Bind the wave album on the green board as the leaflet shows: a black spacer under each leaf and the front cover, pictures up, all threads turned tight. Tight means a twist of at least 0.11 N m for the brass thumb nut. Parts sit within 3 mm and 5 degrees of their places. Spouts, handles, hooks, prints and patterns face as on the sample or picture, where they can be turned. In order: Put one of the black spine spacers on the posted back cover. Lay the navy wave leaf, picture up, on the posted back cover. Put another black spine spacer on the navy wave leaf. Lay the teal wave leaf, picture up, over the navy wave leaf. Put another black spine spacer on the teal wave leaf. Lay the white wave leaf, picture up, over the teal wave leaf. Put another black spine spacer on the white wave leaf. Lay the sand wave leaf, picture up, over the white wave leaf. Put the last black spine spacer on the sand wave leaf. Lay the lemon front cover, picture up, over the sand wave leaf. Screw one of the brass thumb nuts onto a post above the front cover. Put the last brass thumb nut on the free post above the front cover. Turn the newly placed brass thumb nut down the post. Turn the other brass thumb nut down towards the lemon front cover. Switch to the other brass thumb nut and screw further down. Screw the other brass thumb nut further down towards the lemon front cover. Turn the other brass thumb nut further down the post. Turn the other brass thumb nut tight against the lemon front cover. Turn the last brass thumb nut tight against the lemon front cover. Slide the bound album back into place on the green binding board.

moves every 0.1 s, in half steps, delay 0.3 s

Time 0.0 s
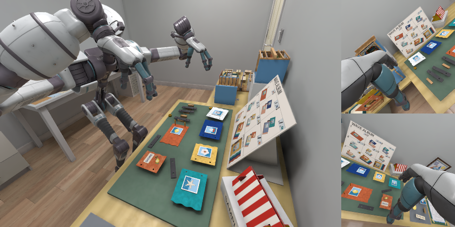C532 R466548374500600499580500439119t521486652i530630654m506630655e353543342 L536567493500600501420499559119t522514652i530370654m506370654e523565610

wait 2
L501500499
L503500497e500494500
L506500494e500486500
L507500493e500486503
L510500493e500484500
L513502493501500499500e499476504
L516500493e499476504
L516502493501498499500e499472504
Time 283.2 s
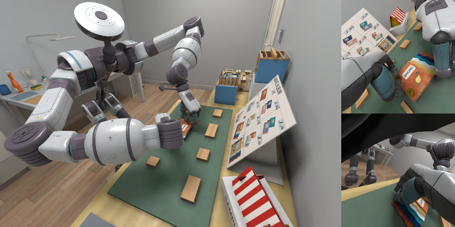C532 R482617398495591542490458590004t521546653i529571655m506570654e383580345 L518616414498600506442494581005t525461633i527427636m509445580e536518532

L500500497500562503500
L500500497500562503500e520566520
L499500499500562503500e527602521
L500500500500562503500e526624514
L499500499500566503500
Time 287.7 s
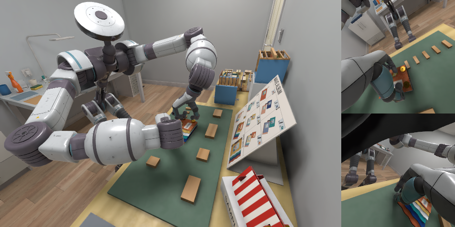C532 R482616398495591542490458590005t521545654i529571655m506571654e383580345 L515611414521598496595479476022t524471633i525412635m509446593e534530509

L494500506497392500500e495440559
L496500507497398500500e486430548
L493500507497402500500e476420535
L493502507497408500500e463408517
L493502507497412500500e448392499
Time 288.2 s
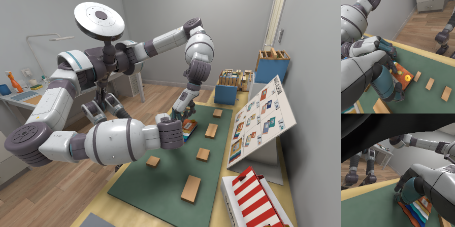C532 R482617398495591542490458590005t521545654i529571655m506571654e383580345 L513611415517597516573476564022t524471633i525412635m509446593e535519523

L496500507499422499500e436390482
L496500507500432497500e428394468
L497502509500440497500e431412465
L497502506499442499500e456446479
L497500506499442499500e482478496
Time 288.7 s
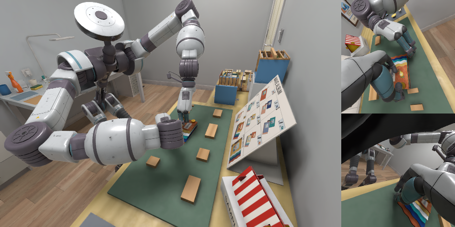C532 R482616398495591542490458590005t521545654i529571655m506571654e383580345 L511611417501597523508477597022t524471633i525412635m509446593e524496525

L497500506499440499500e494494500
L496500507500438497500e500500500
L494498506500432497500e511512500
L493498507499424499500e525534503
L494500509497416497500e540554503
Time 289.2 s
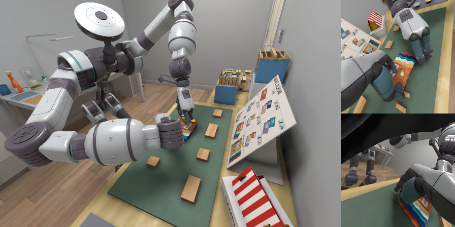C532 R482617398495591542490458590005t521545654i529571655m506571654e383580345 L510611419490597520458477588022t524471633i525412635m509446593e515484521

L493502510497406494500e548576491
L490502507497398492500e551594474
L487504507499392490500e549610459
L489504506500390489500e525588435
L489506506503390489500e494546415
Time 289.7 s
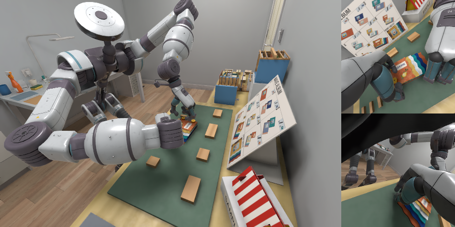C532 R482616398495591542490458590005t521545654i529571655m506571654e383580345 L507611420481598507410480538022t524471633i525412635m509446593e522494522

L486504503506390489500e473514405
L486504503508402489500e468508412
L490504501511422491500e466500424
L494506500510452496500e470490448
L497502500506478497500
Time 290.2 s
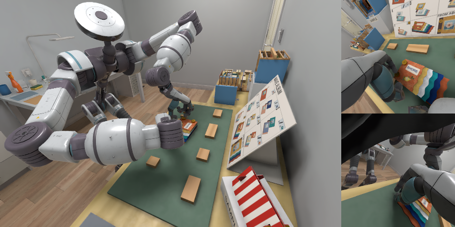C532 R482616398495591542490458590005t521545654i529571655m506571654e383580345 L505612421491599493416489447022t524471633i525412635m509446593e527511507

hold
hold
L503500503i500501500
L520502511t500497500i500504500
L537502522t500495500i500505500
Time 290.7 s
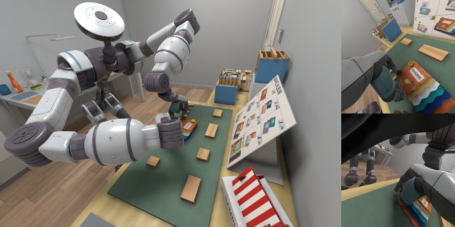C532 R482616398495591542490458590005t521545654i529571655m506571654e383580345 L505612421497600496435495424022t524471633i525413635m509446593e521509496

L531506520
L513512510t500499500i500501500
L500516500t500499499i501504499m500500499
L499516499t500502500i500501500m499500500
Lt500499500
